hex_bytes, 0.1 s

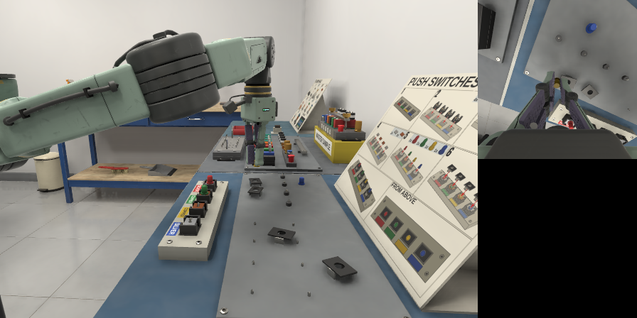R 44 183 730, 0 100 0, 40 0 -92, 9. Base. Camera 246, 0 25 97, 100 0 0

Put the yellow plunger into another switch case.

6FC8E77F17FD8068A6F0A800800800
